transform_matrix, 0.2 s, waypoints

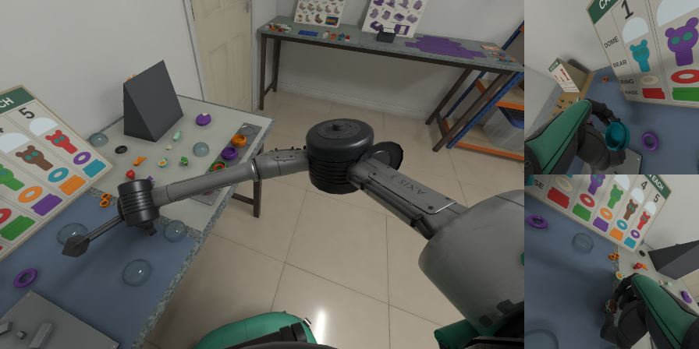R 433 196 12, 0 0 -100, 82 57 1, 10, tips 18 28 106, 18 63 107, 6 43 72, -10 40 64, -21 39 58. L 330 444 95, -14 -3 -99, 23 -97 0, 48, tips 15 -14 125, 24 -78 125, 6 -77 125, -10 -41 59, -22 -41 53. Base. Head -14 42. Camera 135 -20 490, 63 -18 -76, -24 -97 3
right matrix: -0.568 0.823 0.003 0.433 0.823 0.568 0.004 0.196 0.002 0.005 -1.000 0.012; gripper: 0.010; thumb: 0.018 0.028 0.106; index: 0.018 0.063 0.107; middle: 0.006 0.043 0.072; ring: -0.010 0.040 0.064; little: -0.021 0.039 0.058
left matrix: 0.965 0.225 -0.135 0.330 0.223 -0.974 -0.033 0.444 -0.139 0.002 -0.990 0.095; gripper: 0.048; thumb: 0.015 -0.014 0.125; index: 0.024 -0.078 0.125; middle: 0.006 -0.077 0.125; ring: -0.010 -0.041 0.059; little: -0.022 -0.041 0.053
base: 0.000 0.000 0.000
head: -0.245 0.734

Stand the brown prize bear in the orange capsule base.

right matrix: -0.568 0.823 0.003 0.433 0.823 0.568 0.005 0.195 0.002 0.006 -1.000 0.036; gripper: 0.006; thumb: 0.017 0.031 0.105; index: 0.018 0.059 0.106; middle: 0.006 0.043 0.069; ring: -0.010 0.040 0.061; little: -0.021 0.039 0.056
left gripper: 0.033; thumb: 0.015 -0.021 0.124; index: 0.024 -0.075 0.125; middle: 0.006 -0.073 0.125; ring: -0.010 -0.041 0.060; little: -0.021 -0.041 0.053
